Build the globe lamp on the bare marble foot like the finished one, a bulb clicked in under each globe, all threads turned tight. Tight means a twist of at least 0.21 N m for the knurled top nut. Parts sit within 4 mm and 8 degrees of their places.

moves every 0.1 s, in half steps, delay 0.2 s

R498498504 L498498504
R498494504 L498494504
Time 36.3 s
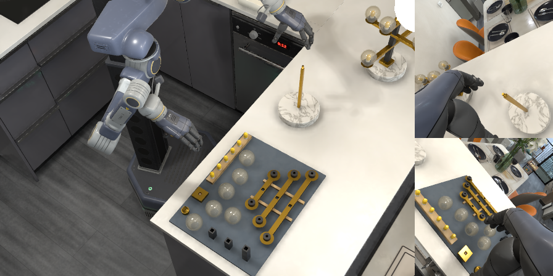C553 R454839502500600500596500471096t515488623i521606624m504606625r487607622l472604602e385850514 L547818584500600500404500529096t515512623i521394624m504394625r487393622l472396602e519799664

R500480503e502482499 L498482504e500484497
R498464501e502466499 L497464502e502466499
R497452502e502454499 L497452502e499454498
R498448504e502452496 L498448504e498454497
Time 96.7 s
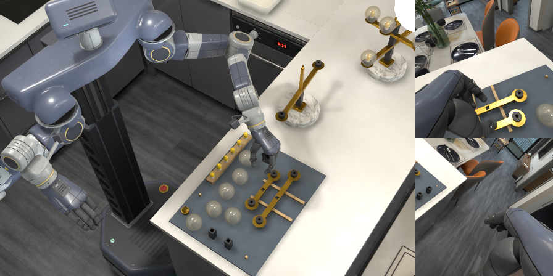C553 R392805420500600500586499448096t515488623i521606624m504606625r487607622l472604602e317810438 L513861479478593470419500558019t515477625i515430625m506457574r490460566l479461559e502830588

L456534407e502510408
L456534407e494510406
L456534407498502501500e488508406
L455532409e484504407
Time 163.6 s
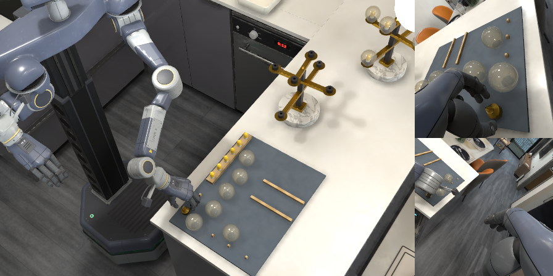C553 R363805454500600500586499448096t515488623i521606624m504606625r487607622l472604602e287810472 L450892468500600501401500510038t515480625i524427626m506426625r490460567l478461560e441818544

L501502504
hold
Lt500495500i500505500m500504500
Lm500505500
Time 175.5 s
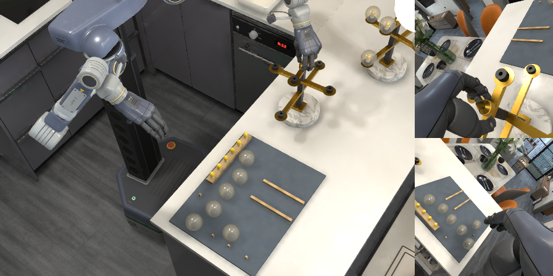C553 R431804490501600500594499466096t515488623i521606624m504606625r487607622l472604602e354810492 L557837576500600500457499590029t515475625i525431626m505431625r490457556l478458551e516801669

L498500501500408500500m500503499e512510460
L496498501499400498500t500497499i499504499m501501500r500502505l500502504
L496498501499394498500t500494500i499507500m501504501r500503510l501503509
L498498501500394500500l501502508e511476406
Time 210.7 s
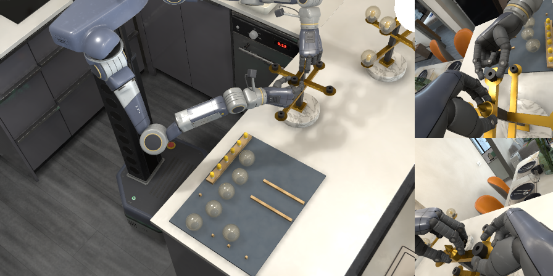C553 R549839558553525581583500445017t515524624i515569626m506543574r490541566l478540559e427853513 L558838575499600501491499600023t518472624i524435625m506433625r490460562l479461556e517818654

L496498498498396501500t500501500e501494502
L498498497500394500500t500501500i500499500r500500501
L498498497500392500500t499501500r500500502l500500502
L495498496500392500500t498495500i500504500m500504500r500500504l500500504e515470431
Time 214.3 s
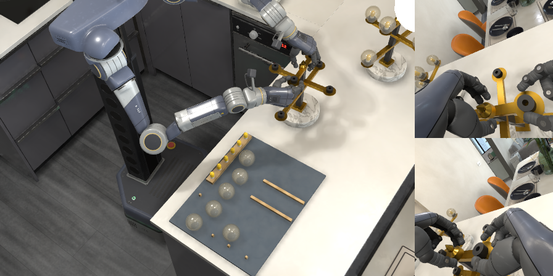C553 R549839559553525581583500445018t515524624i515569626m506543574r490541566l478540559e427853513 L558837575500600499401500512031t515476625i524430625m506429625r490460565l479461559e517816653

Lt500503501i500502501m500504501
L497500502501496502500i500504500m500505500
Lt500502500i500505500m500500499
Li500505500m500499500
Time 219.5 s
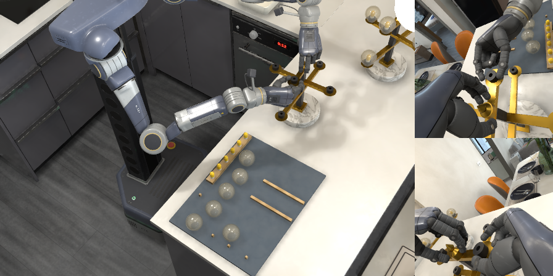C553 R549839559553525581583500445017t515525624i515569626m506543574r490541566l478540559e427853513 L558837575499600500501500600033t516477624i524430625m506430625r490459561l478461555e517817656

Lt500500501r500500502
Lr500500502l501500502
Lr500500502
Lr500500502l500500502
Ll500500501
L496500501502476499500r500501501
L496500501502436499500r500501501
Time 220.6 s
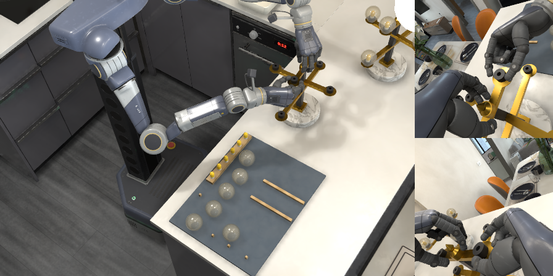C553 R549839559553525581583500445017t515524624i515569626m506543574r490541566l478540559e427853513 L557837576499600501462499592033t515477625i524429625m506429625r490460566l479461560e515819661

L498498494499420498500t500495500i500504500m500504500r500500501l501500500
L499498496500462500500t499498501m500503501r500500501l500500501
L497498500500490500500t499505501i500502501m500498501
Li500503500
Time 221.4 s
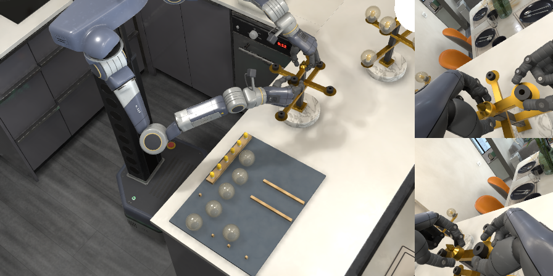C553 R549839559553525581583500445017t515524624i515569626m506543574r490541566l478540559e427853513 L557837575500600499409500542026t515474624i524435625m506431625r490460566l478461560e517816658

L497498502500550500500t504466485i498516494m499516493r500500497
L498498501500554500500t502477491i498511496m500511496r500500497l501500497e497502515
R498498501 L498496501500556500500t499480493r500500497
L497496500500556500500t497477491i498513495m500511496r500500497l501500498
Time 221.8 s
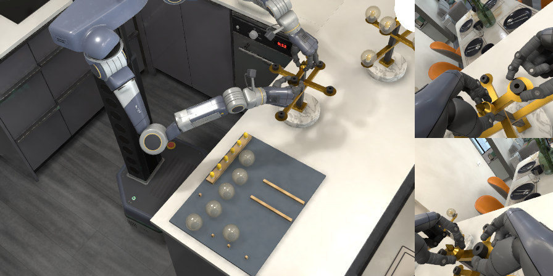C553 R549839559553525581583500445017t515524624i515569626m506543574r490541566l478540559e427853513 L557838575500600500421500561015t517467623i524438625m505435624r490460564l479461558e516818661

L497498500500556500500t496473488i498516494m500512495r500500497l500500498
L494498499500558500500t495470486i498518493m500513494l500500498
Rt500502500 L494496499500546500500t494470486r500499497l500500498
Rt500503500 Lt493471486l500499498
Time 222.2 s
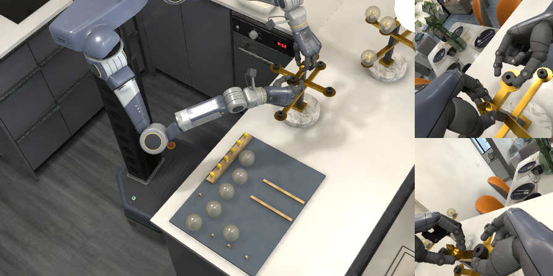C553 R549839559553525581584500445019t515522624i515569626m506543574r490541566l478540559e427852513 L558838575499600500457500590014t522466623i524437625m505437624r490460560l479461554e515819661

Rt500504500 Lt491471486
L494496499500502500500t490471486r499499499l500499499
Rt500505499
Rt500506499 Lt489471486r500499499l500499499
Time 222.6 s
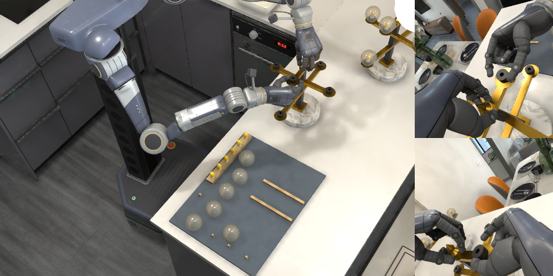C553 R549839559553525581584500445020t515522625i515569626m506543574r490541566l478540559e427852513 L558838575499600500470500595013t523466623i525437625m504438624r490459557l479460552e516819661

L494498499500514500500
L494498499500538500500t488471486r500499499l500499499
Rt500506499 L496498498500554500500e510482470
L496498498500558500500t487471486i496517494m502513494r499499499
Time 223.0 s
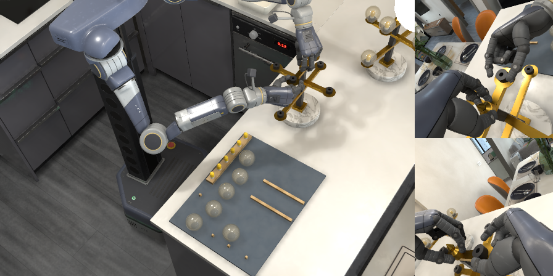C553 R549839559553525581584500445019t515523625i515569626m506543574r490541566l478540559e427852513 L558838576499600500477500597013t522466623i525437625m504437624r490458556l478459551e516819659

Rt500507499 L496496498500546500500
hold
hold
Rt500508498
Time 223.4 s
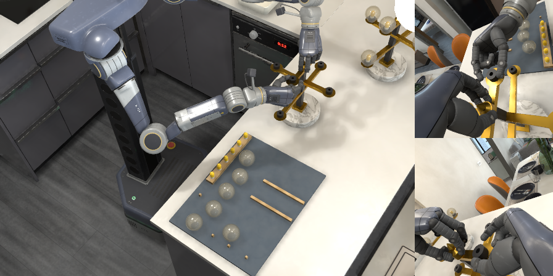C553 R549839559553525581584500445019t515522625i515569626m506543574r490541566l478540559e427853513 L558838576499600500509500600014t522466623i524437625m504437624r490457556l478458551e517816655

hold
Rt500508498 L493498498502494499500
L494498499502480499500
R499498496t500508499 L494496499501468502500t494485494i499509497m501507497
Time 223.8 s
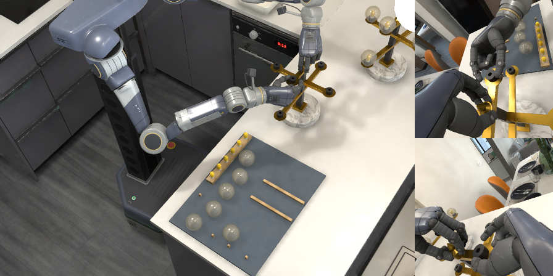C553 R549839559553525581584500445018t515523624i515569626m506543574r490541566l478540559e427853513 L558837576499600499511501599014t522466623i523437625m504437624r489457556l478458551e517816654

L496494498501462502500t501500500i500499500m500501500
L496494498500470500500t503501500i500498500m499500500
Lt503502500i500496500m499498500
Rt500504499 Lt501503499i500496500m500497499
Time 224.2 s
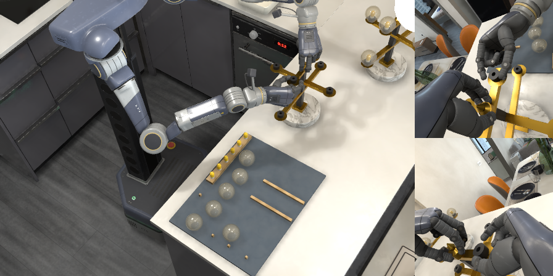C553 R549839559553525581584500445016t515525624i515569626m506543574r490541566l478540559e427852513 L557837575499600500489500599016t519467624i524437625m505435625r489457556l478458551e516818658

Lt498507500i500495500m501494500r500501502l500501501
Rt500502500 Lt496507500i500496500m501494500r500502506l501503503
Rt500501500 Lt495505501m501498501r500501504l500501504
Rt500499500 Lt496503501l501501503
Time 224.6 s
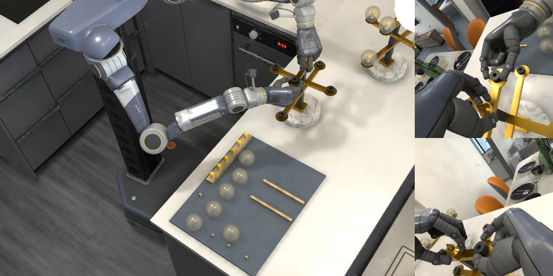C553 R549839559553525581583500445013t515528624i515569626m506543574r490541566l478540559e427852513 L557837575499600500484500599024t521471623i524432625m504432624r490458556l478458551e516818659

L498498501500476500500i500499500m501501500r500501505l501500505e500494510
Rt500499500 L498500501502436499500t498501500m501500500
Rt500498500 L497500500502408499500r500501504l500500504
Rt500497501 L496500498500400500500t499500500
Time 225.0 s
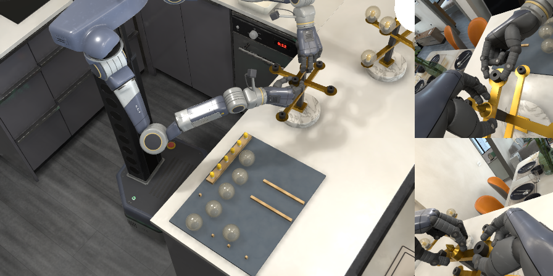C553 R549839558553525581583500445014t515527624i515569626m506543574r490541566l478540559e427852513 L558837575499600500477500597032t516477624i524430625m506429625r490459562l478461556e516818660

L498498497497398500500t500497500i500501500m500501500e509480478
Rt500499500 L499500496499398498500t501485497i499506499m500507498r500499499l501500499
L499500496500420500500t500496500i500504500m500505500r500500501l501500500
L498498497500460500500t499498501i500503501m500504501
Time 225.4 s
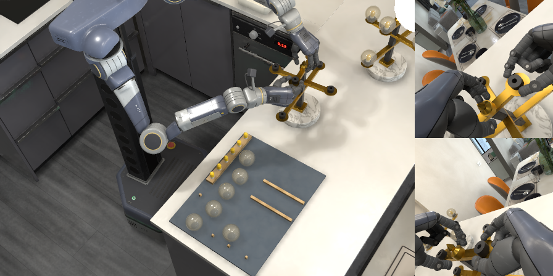C553 R549839559553525581583500445017t515524625i515569626m506543574r490541566l478540559e427852513 L558837575499600500419500558032t515477624i524429625m506429625r490460566l478461560e516816661

L499498498t500504501i500502501m500498501
Li500505500
Li500506500
Li500506500
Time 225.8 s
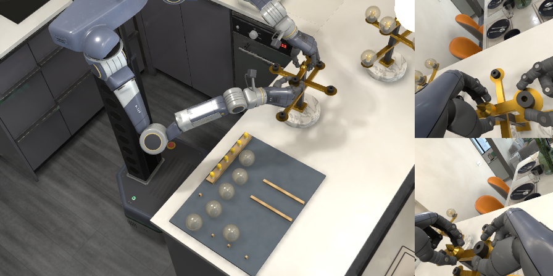C553 R549839558553525581583500445017t515525624i515569626m506543574r490541566l478540559e427852513 L558837575500600500403500525024t514473625i523434626m506434626r490460566l479461560e518813655

L496498501500510500500t501490498i499504499m500505499r500499499
L496498501500530500500t503476493i498510496m500511496r500500497l500500498e497504520
L496500501500542500500t504466486i497516493m499516493
L497498502500546500500t502475490i498514494m499511495r500500497l501500497
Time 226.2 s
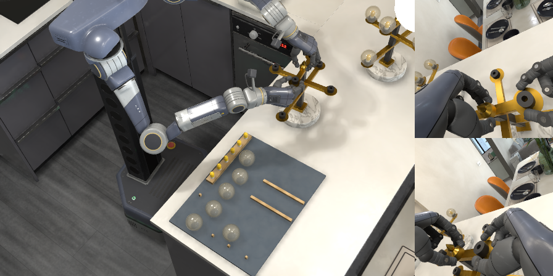C553 R549839558553525581583500445017t515525624i515569626m506543574r490541566l478540559e427852513 L558837575500600500404500528022t515473624i524438626m506433625r490460566l479461560e518813655

R498498501 L497498502498548501500t499475490i498515494r500500497
L497498500498548501500t497473489i498518493m500512495r500500497l501499498e495508519
L496498498500546500500t496470487i498520492m501513494r500500497l500500498
R496498498 L494498499500548500500t494469487i498521492r500500497l500500498
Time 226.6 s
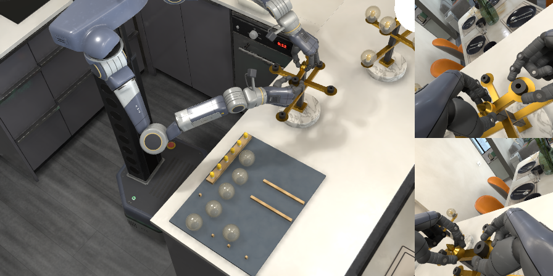C553 R549839559553525581583500445017t515525624i515569626m506543574r490541566l478540559e427852513 L558837575499600500418499558017t521469623i523436626m505437624r490460562l479461556e516816661

R498498497 L493496498499538498500t493469486m501511495r500499497l500500498
L489496496499520498500t492470486m500510495l500499498
L489496496
Lt491470486r500499498l500499498
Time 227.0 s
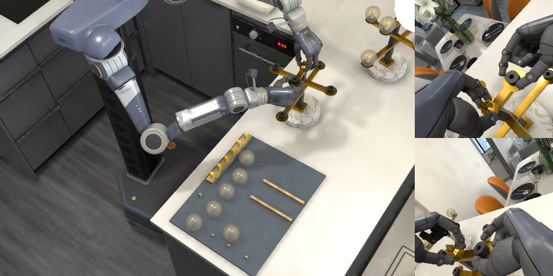C553 R550839559553525581583500445017t515524624i515569626m506543574r490541566l478540559e427852513 L559838576499600500440500580016t522469624i524436626m506439624r490460559l479460554e516817663

hold
Rt501502500
Rt501503500 Lt491470486m500510495r500498499l500499499
Rt501504500
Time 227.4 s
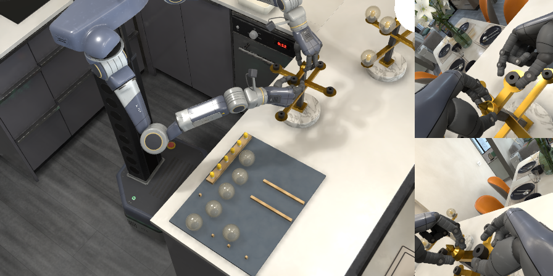C553 R549839559553525581584500445019t514522624i515569626m506543574r490541566l478540559e427852513 L559838576500600499442501581016t520468623i524436626m506439624r490459557l478459551e516817663

hold
Rt501506499 L492498496501496502500
R496498498 L492498496501480502500
Rt501507499 L492496496501468502500t495481493i498513496m500507497
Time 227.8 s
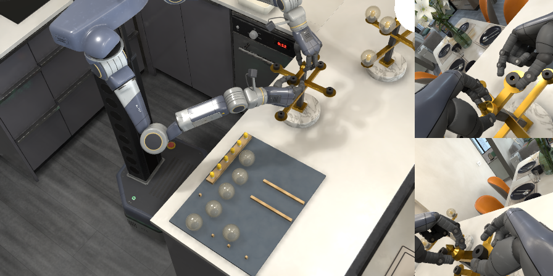C553 R549839559553525581583500445020t515521625i515569626m506543574r490541566l478540559e427852513 L558837575500600499442501581016t518468623i524436626m505438624r490457556l478458551e515817663

L492494496500464500500t500497499i500502499m500502499e504488492
L495494496500468500500t503501500i500498500m500499500e505484491
Rt500506499 L496494498500482500500t503502500i500497500m500498500
Lt503503500i500496500m500497500
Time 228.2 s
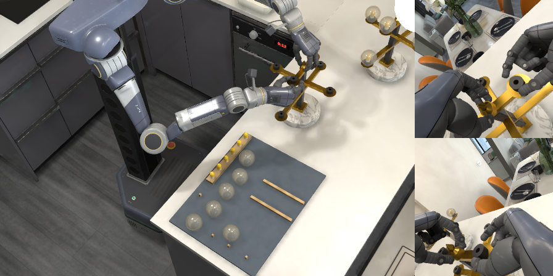C553 R549839559553525581583500445019t515523625i515569626m506543574r490541566l478540559e427852513 L558837575499600499427500568018t514469623i525436626m505437624r490457556l478458551e516816662

L496496498t501506500i500494500m500495500r500501501l500501501
Lt500506500i499496500m500494500r500501502l501503503
Lt499504501m501495501r500502506l500501504
Rt501502499 Lt499501501m501499501r500501504l501502504
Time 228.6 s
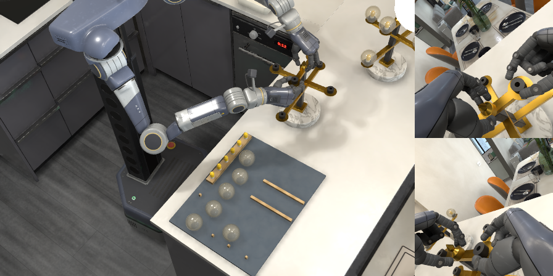C553 R549839558553525581583500445015t515526624i515569626m506543574r490541566l478540559e427852513 L558837575499600499422500562029t517475624i525430626m505431625r490458556l478459551e516815662

Ll501501505
Rt500501499 Lt499500500m500501500r500500502
Rt501500500 L496500501500494500500l500499503
Rt500499500 L496502498500490500500t499498500i500503500m500503500r500501505l500500502
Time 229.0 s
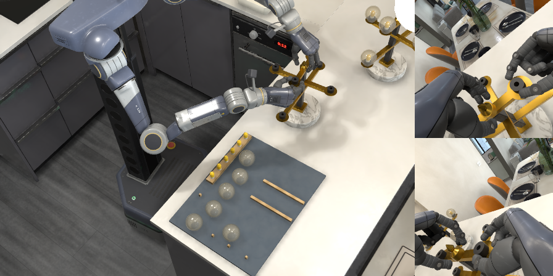C553 R549839558553525581583500445015t515527624i515569626m506543574r490541566l478540559e427852513 L558837575499600499421500562033t516477625i524429626m506429626r490459561l479461556e516815662

L496502498502488499500t500494499i500504499m500503499r500501503
Rt500498501 L497500500502488499500t500498500i500502500m500502500r500500503
L497498500500492500500t500496500i500505500m500505500
Lt500497500
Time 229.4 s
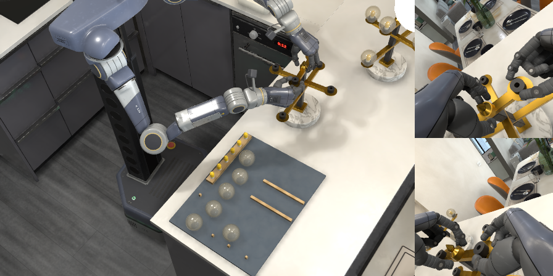C553 R549839558553525581583500445015t515526624i515569626m506543574r490541566l478540559e427852513 L558837575499600500418500557028t515475624i524431625m506431625r491460565l479461559e517815661

Lt500496500i500505500m500502500
Lt500501500i500505500m500499500
L496500501t500491498i499505499m500506498r499500499
Lt502479493i498510496m500512495r499500497l500500498
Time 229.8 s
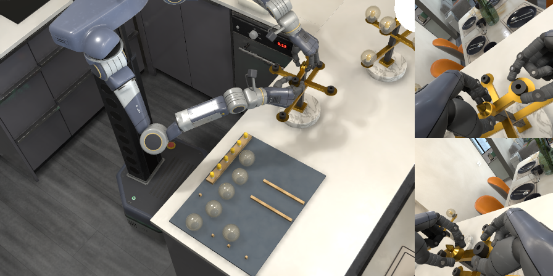C553 R549839558553525581583500445017t515525625i515569626m506543574r490541566l478540559e427852513 L558837575499600500416500554022t515472624i524436626m506434626r491460566l479461560e517815660

L496500501500516500500t502478493i498510496r500500497l501500497
L496498501500534500500t503476491i498512495m499512495r500500497
R497498500 L496498501500544500500t503473490i498514495m499514494r500500497l501499497
L494498499500548500500t502471488i498517494m499515494r500500497
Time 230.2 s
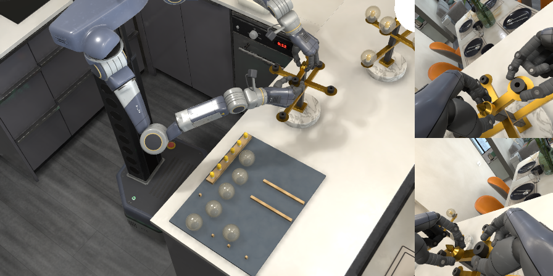C553 R549839558553525581583500445017t515525625i515569626m506543574r490541566l478540559e427852513 L558838575499600500420500560019t516470624i523436625m506435625r490460564l479461557e516815661

L494498499500548500500t500468486i498519493m500516493r500500497l500500498
L492498499500548500500t498469486r500500497l500500498e500500497
L492498499498548501500t496469486i497520492l500499498
R496498498 L489498499498548501500t493470486i497521492m501513494r500499497l500499498
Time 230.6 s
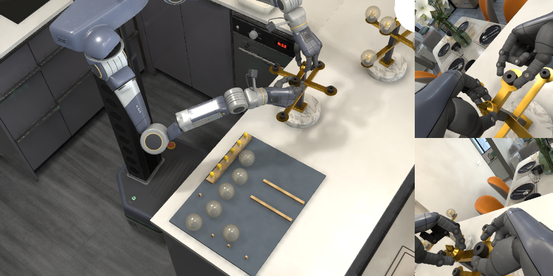C553 R550839558553525581583500445017t515525625i515569626m506543574r490541566l478540559e427852513 L559838575500600500445500583016t522468624i524435625m505438625r490460560l479460554e516817662

Rt500501500 L488496497500534500500
Lt489471487i497523492l500499499
R494496499t499503499 Lr500499499l500499499
Rt499504499 Lt488472487
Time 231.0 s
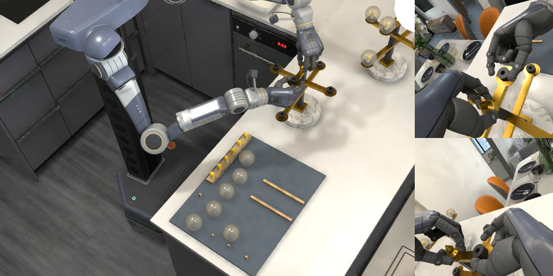C553 R550839558553525581584500445020t516522625i515569626m506543574r490541566l478540559e427852513 L559838575500600500468500595015t525466623i526435626m505439624r490459557l478459552e516817662

L486496495500504503500t489476489i496519493m501511494
Rt500505499 Lt494490497i498508498m501505498
L488494497t500501500i500499500m500499500r500501500
Rt500506499 Lt500502500i500498500m500498500
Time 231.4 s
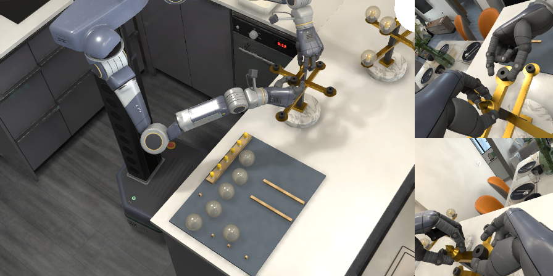C553 R550839558553525581584500445020t515522625i515569626m506543574r490541566l478540559e427852513 L559838575500600500469500595015t525466623i526435626m504439624r490458556l478458551e516817662

L488494494t500503500i500498500m500497500
Rt500506499 Lt500504500i500497500m500498500
Lt497509501i499494500m501493500r500501502l500501503
Lt494509501m501491500r500499505
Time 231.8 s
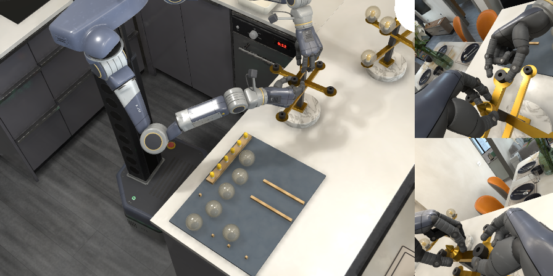C553 R549839558553525581583500445017t515524624i515569626m506543574r490541566l478540559e427852513 L558837575499600500470500595021t525469623i526432626m504434625r490459556l478459551e516817661

Lt493507501i499498500m502494500r500500505l501502504
Lt494503501i499500500m501499500l501501504
Lt496501500m501501500r500500502l500501504
Rt500502500 Lr500500502l500500504
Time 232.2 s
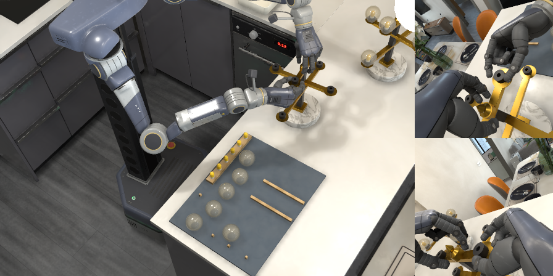C553 R549839558553525581583500445016t515526624i515569626m506543574r490541566l478540559e428852513 L558837575499600500470500595037t518478624i525427626m506426625r491459561l479460555e516817661

L497498502500498500500t499498500i500502500m500502500r500500504
Rt500501500 L498500501502466499500t500495499i499504499
L497502500502424499500t500499500i500502500e500490513
Rt501500500 L496500498500404500500
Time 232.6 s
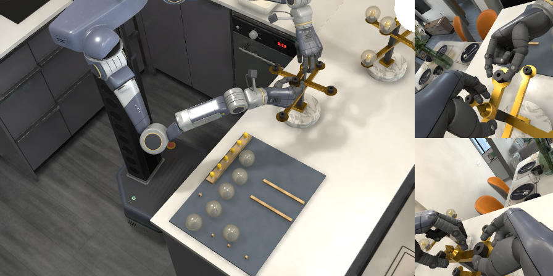C553 R549839558553525581583500445015t515526624i515569626m506543574r490541566l478540559e428852513 L558837575499600500467500594034t515478624i524428626m506428625r491460565l479461560e516817661

Rt500499500 L496498498499400498500t499500500i500502500m500502500
L498498497500398500500t500495499i499504499m500503499l500500499
Rt500499500 L499500496500400500500t500499500i500503500m500501500l501500500e514470436
Rt500499500 L498498497499432498500t500497500i500505500m500504500
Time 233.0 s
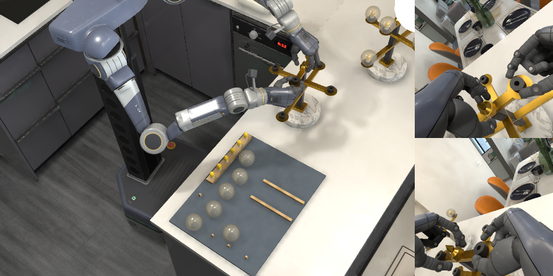C553 R549839558553525581583500445016t515526624i515569626m506543574r490541566l478540559e428852513 L558837575500600500414500550031t515476624i524431626m506430625r491459566l479461560e516815661

L497496500499472498500t500498501
Lt500497500i500505500m500504500
Lt500496500i500505500m500504500
Lt500496500i500500499m500505500
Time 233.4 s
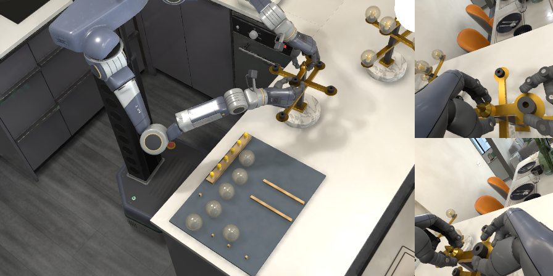C553 R549839558553525581583500445017t515525624i515569626m506543574r490541566l478540559e428852513 L558837574500600499401500512023t515473624i524436625m506434625r491459566l479461560e518811653

L496500501501502502500t499500500i500502499m500501500
L496500501501516502500t501488497i499508498m500505498r499500499l500500499
L496500501500534500500t502476492i498515496m500511495r499500497l500500497
L497500502500544500500t503470487i497517494m499515493
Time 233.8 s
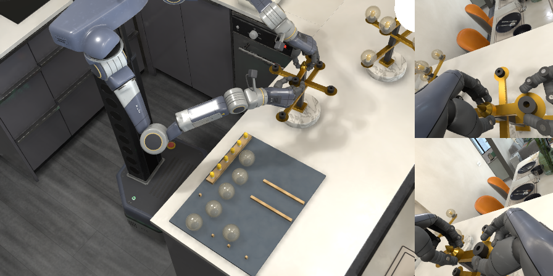C553 R550839558553525581583500445017t515525624i515569626m506543574r490541566l478540559e428852513 L558837574500600499401500514020t515471624i524437625m506435626r491459566l479461560e518811652

L497500502500546500500t501475490i497514495m500512494r500500497l500500497
L496498501500548500500t499473488i497516494m500513494r500500497e494510528
L496498501500548500500t497470487i497519493m500514494l501500498
L494498499500548500500t495469486i496520492m500514493r500500497l501499498
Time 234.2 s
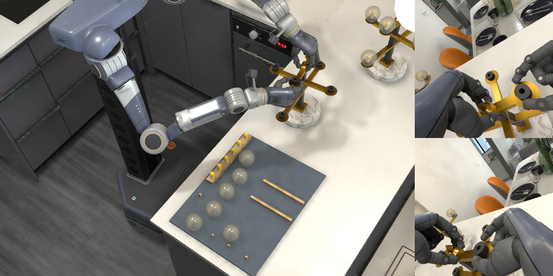C553 R549839558553525581583500445017t515525624i515569626m506543574r490541566l478540559e428852513 L558837575500600500410500545015t521468624i524438626m506438624r490460562l479460556e517813658

L493498498500546500500t492469486l500499498
L493498498498532501500i496521492m500512494r500499497l500500498
Lt489470486i498522491r500499497l500500498
Lt488471486l500499498
